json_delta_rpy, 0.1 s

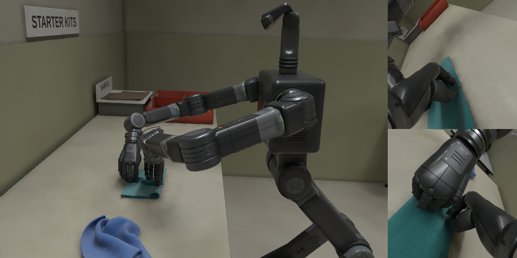R 547 11 21, 0 3 -100, -1 100 3, 5, tips 16 30 125, 24 49 125, 4 51 126, -13 47 122, -27 49 110. L 454 15 20, 0 -2 -100, -2 100 -2, 5, tips 14 -32 125, 21 -52 126, 3 -51 126, -13 -48 123, -27 -49 110. Base. Camera 320 1231 602, 1 -96 -29, -100 -2 4

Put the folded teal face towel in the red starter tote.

{"right": {"position": {"x": 0.0, "y": 0.0, "z": 3.5}, "grip": 0.00, "thumb": {"thumb_x": 0.0, "thumb_y": 1.0, "thumb_z": -0.2}}, "left": {"position": {"x": 0.4, "y": 0.2, "z": 3.5}, "grip": 0.01}}
